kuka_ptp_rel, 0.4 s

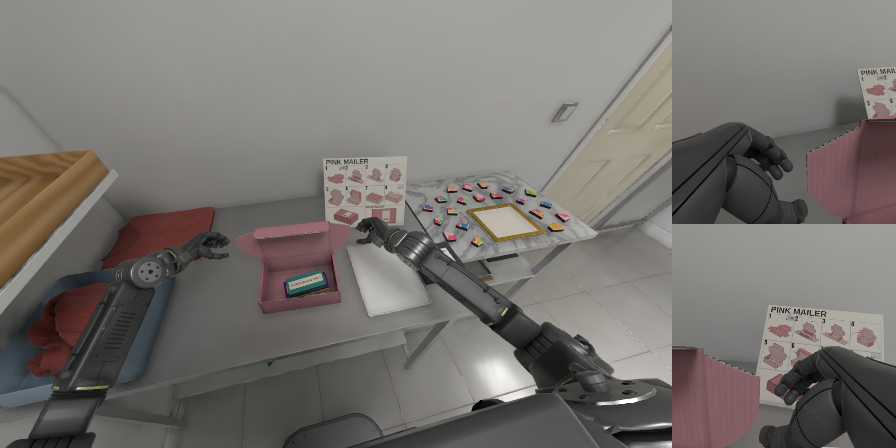R joints 15 43 -28 110 20 -39 72, 566 -185 1018, 39 56 -74, 92 -30 26, 30, tips 13 18 105, 18 61 106, 4 60 105, -10 61 102, -23 63 91. L joints 19 34 -14 94 61 -46 20, 595 209 1017, 19 -63 -75, -98 -5 -20, 29, tips 13 -20 104, 18 -61 105, 3 -62 105, -10 -61 102, -23 -63 92. Torso joints 849. Base. Camera 133 -17 1522, 69 -15 -71, -21 -98 0

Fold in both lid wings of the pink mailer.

R: PTP_REL {A1 0.01, A2 -5.15, A3 2.48, A4 -4.97, A5 2.58, A6 2.73, A7 4.14}
R: GRIP(29.8)
L: PTP_REL {A1 -2.44, A2 -6.96, A3 3.79, A4 -0.38, A5 -9.02, A6 3.40, A7 13.25}
L: GRIP(29.8)
L: SET_thumb({thumb_x 0.0, thumb_y 3.8, thumb_z 0.1})
L: SET_index({index_x 0.2, index_y -1.5, index_z 0.0})
